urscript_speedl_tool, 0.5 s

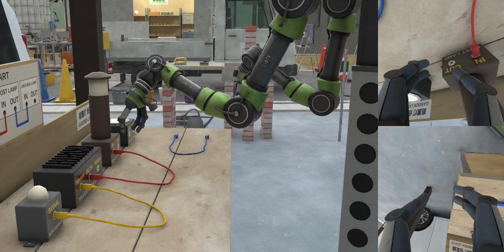R 212 339 1930, -25 95 21, 1 22 -98, 46, tips 0 -32 146, 12 31 147, -12 31 147. L -211 364 1474, -26 95 15, -58 -3 -81, 46, tips 0 32 145, 12 -31 146, -12 -31 146. Base. Camera 1290, 0 23 97, 100 1 0

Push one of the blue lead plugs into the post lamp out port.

speedl(in_tool([0.000, -0.001, 0.001, 0.00, 0.00, 0.00]), a=5) # right
rq_move(161) # right
set_thumb([0.000, 0.000, 0.000]) # right
set_index([0.000, 0.000, 0.000]) # right
set_middle([0.000, 0.000, 0.000]) # right
speedl(in_tool([-0.083, -0.252, 0.001, 0.09, -0.08, 0.73]), a=5) # left
rq_move(161) # left
set_thumb([0.000, 0.000, 0.000]) # left
set_index([0.000, 0.000, 0.000]) # left
set_middle([0.000, 0.000, 0.000]) # left
set_base([0.000, 0.000, 0.000])
